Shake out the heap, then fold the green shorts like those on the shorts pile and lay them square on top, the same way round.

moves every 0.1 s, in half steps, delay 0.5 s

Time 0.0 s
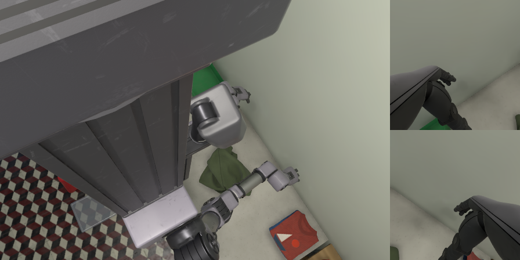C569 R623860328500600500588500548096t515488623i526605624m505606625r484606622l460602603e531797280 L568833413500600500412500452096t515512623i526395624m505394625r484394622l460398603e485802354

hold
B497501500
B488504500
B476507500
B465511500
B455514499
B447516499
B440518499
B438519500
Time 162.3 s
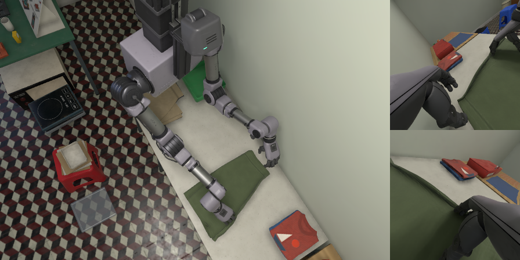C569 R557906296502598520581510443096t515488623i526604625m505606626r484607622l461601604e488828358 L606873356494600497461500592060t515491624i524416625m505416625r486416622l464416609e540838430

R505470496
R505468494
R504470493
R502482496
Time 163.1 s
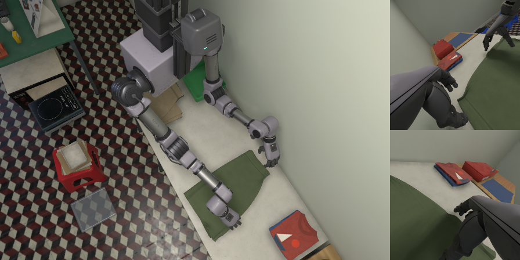C569 R562898289501598519580510441096t515488623i526604625m505606626r484607622l461601604e493822352 L606873356494600497461500592060t515491624i524416625m505416625r486416622l464416609e540838430

hold
R484476517500498496500t500508502i500497501m500497500r500496500l501497502 L492498498498500504500t500503500i500497500m500496500r500497500l499497500
R469450533499494493500t500509502i499493501m500493500r501493499l501494503 L486494497496498507500t500507500i501493500m500493500r499493500
R458442546499492493500t500508501i499491500m500490500r501490499l502492504 L481494497497498510500m500493500r499493500l499497500
R459442544499492493500t500504500i499493499m500490500r501490500l501497501 L482496495497498510500l499496499
R461440540500492491500t500503499i500496498m500496499r500496500l501497501 L484492492495498509500
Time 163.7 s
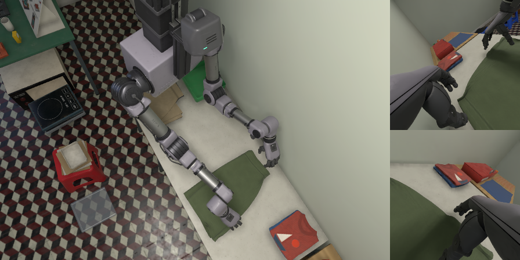C569 R562896289501598519580511441096t515488623i526604625m505606626r484607622l461601604e493822352 L606873356494600497461500592060t515491624i524416625m505416625r486416622l464416609e540838430

R461442540501492494500t500504500i500501499m500496500r500496500 L482494495495498509500
R462442543501492494500t500501500i500500499m500499500 L481496497495500509500
R465444541501492494500t500510501i500494500m500496500 L484496496496500507500
R477466526t500501500i500499500m500499500 L490496497
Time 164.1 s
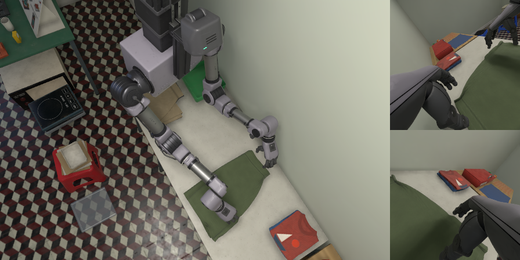C569 R556886296505598518583506445083t515497625i525594627m505597626r485597621l462594607e486831361 L603873355489599495460500592073t515497624i524409625m505409625r485409622l463411609e539838430

R491486509501498498500l500499501 L497498496499498502500
Rt500497499
hold
hold
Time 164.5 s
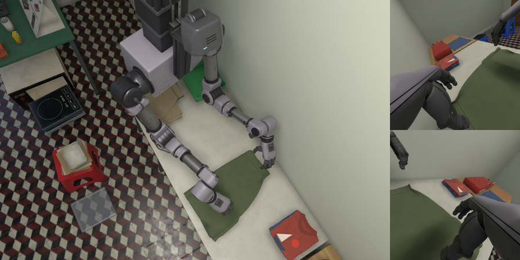C569 R548874304509598517586501449077t515500625i525592625m505593625r485592622l463592608e478838371 L599871354482598492459500591074t515498624i525409625m505408625r485408622l463409608e538839430

B499497503
B499492507
B499486513
L498500499 B498481518
Rl500501500 B498475523
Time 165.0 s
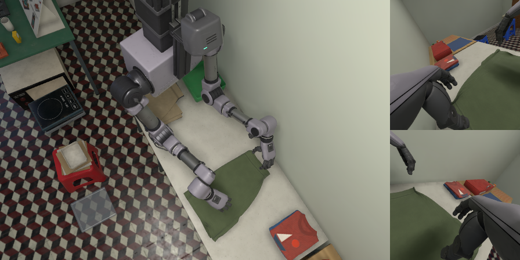C569 R546871306510598518587500450074t515502624i525591625m505592625r485592622l463591608e476839374 L598871354481598491459500591074t515498624i525409625m505408625r485408622l463409608e538839430

B497469529
B497464533
B497458538
B497454542
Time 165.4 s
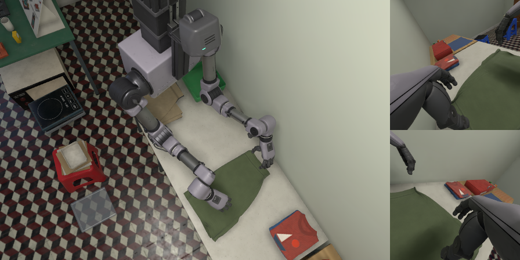C569 R546871306510598518588500452074t515502624i525591625m505592625r485592622l463591608e475839372 L598871354481598491457500590074t515498624i525409625m505408625r485408622l463409608e535839430

B497450547
B497446550
B497442554
B497438558
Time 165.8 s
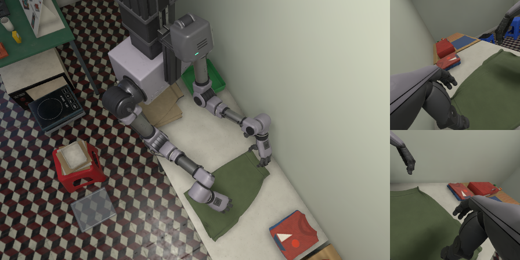C569 R547871304508598519591500459074t515502624i525591625m505592625r485592622l463591608e470839364 L594871357482598489450500586074t515498624i525409625m505408625r485408622l463409608e525839426

B497435561
B497431564
B497430565
B496429566
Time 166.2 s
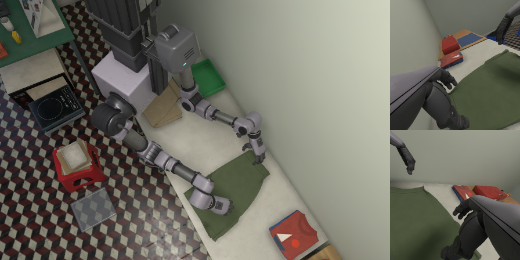C569 R547871301506598520596500472074t515502624i525591625m505592625r485592622l463591608e463839350 L587871359484598487438500579074t515498624i525409625m505408625r485408622l463409608e510839419

B496427568
B497425570
B497425570
B497425570
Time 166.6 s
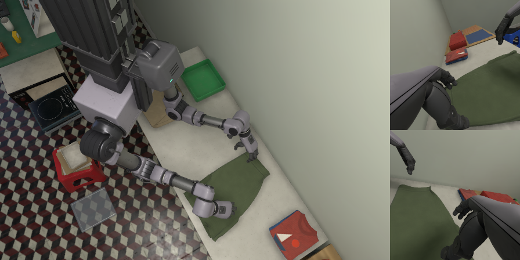C569 R549871297502598520599500490074t515502624i525591625m505592625r485592622l463591608e457839330 L577871361486598484425500566074t515498624i525409625m505408625r485408622l463409608e491839406

B497424571
B497425569
B497426568
B497429566
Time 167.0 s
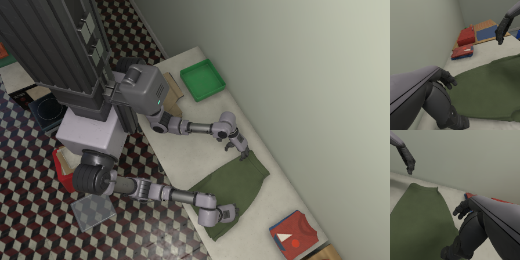C569 R551871292498598520599500510074t515502624i525591625m505592625r485592622l463591608e455839306 L566871361490598482413500550074t515498624i525409625m505408625r485408622l463409608e472839388

B497431565
B497433562
B496435560
B496439557
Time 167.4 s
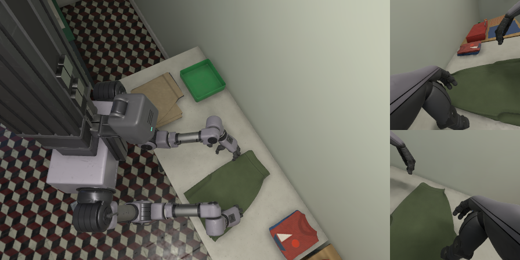C569 R555871288494598519595500530074t515502624i525591625m505592625r485592622l463591608e458839282 L555871359494598480405500531074t515498624i525409625m505408625r485408622l463409608e458839366

B497443553
B497447549
B497452545
B497455542
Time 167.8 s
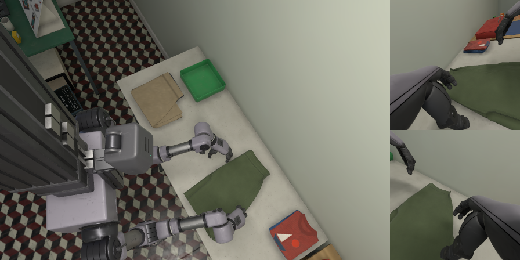C569 R559871286490598518588500548074t515502624i525591625m505592625r485592622l463591608e465839261 L546871355498598479401500512074t515498624i525409625m505408625r485408622l463409608e449839343

B497460538
B497465532
B498471527
B498476522
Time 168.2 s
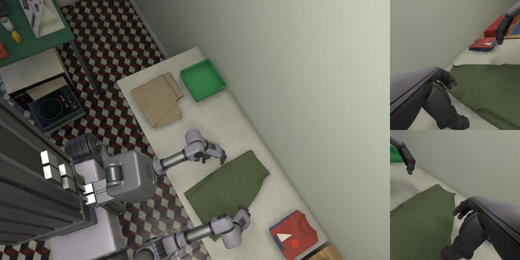C569 R563871284487598516579500561074t515502624i525591625m505592625r485592622l463591608e474839245 L539871350501598479400500496074t515498624i525409625m505408625r485408622l463409608e445839323

B498482517
B499488511
B499493506
hold
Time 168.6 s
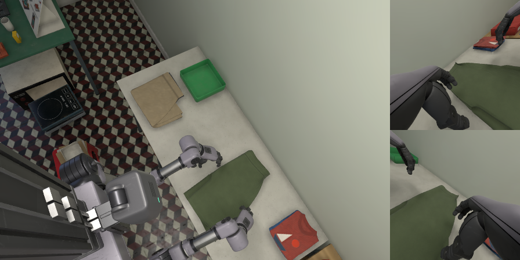C569 R566871283486598514571500570074t515502624i525591625m505592625r485592622l463591608e481839234 L534871346504598479401500485074t515498624i525409625m505408625r485408622l463409608e444839309

hold
hold
hold
R500500500
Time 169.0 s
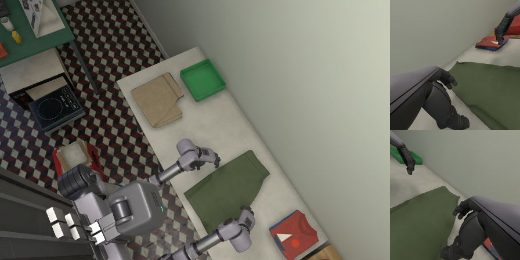C569 R567871283485598514568500574074t515502624i525591625m505592625r485592622l463591608e485839229 L532871344504598480402500480074t515498624i525409625m505408625r485408622l463409608e444839302

hold
hold
R502524513502500501500 L513524493498500499500
R507546526504498502500 L525546486497500496500
